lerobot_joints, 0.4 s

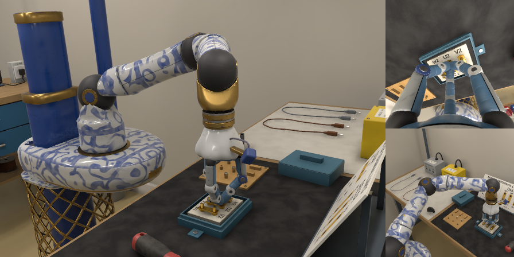R joints -25 69 -85 83 69 87 88, 567 -156 48, 1 -1 -100, -83 -56 0, 0, tips 0 -6 144, 6 3 145, -6 5 145. Torso joints 425. Base. Camera 900 -714 402, -55 78 -31, 83 56 -5
{"j1.pos": -24.7, "j2.pos": 69.3, "j3.pos": -85.0, "j4.pos": 83.3, "j5.pos": 68.9, "j6.pos": 87.2, "j7.pos": 88.4, "grip.pos": 0, "thumb_x.pos": 0.0, "thumb_y.pos": -5.7, "thumb_z.pos": 144.1, "index_x.pos": 5.5, "index_y.pos": 3.4, "index_z.pos": 145.1, "middle_x.pos": -5.7, "middle_y.pos": 4.5, "middle_z.pos": 144.7, "t1.pos": 425.1, "forward.pos": 0.0, "left.pos": 0.0, "turn_left.pos": 0.0}

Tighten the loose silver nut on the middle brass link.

{"j1.pos": -24.8, "j2.pos": 73.4, "j3.pos": -88.9, "j4.pos": 83.1, "j5.pos": 73.2, "j6.pos": 90.9, "j7.pos": 139.0, "grip.pos": 0, "thumb_x.pos": 0.0, "thumb_y.pos": -1.2, "thumb_z.pos": 142.0, "index_x.pos": -2.5, "index_y.pos": -1.2, "index_z.pos": 140.6, "middle_x.pos": 0.8, "middle_y.pos": -0.3, "middle_z.pos": 140.6, "t1.pos": 424.1, "forward.pos": 0.0, "left.pos": -0.1, "turn_left.pos": 0.0}
